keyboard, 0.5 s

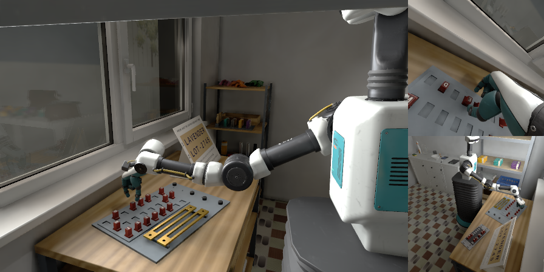R -268 475 904, 1 100 0, -82 1 57, 22, tips 15 21 124, 15 73 125, 7 43 74, -10 40 66, -21 39 60. Base. Camera 544, 0 25 97, 100 -2 0

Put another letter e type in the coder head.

> f5 x1
